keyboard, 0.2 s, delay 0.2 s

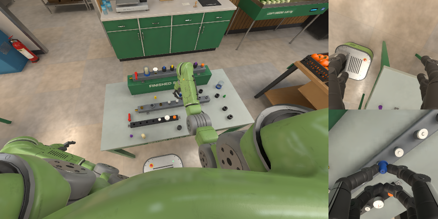R 117 685 480, 1 100 0, 89 -1 -46, 9, tips 18 -13 146, 18 12 146, -18 6 143, -18 -6 143. L -521 671 59, 0 100 0, -50 0 87, 126, tips 18 74 147, 18 -74 147, -18 -74 147, -18 74 147. Base. Head -10 62. Camera 1639, 0 88 47, 100 0 0

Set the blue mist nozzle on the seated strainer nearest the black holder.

R> a27 f2 s9 x9
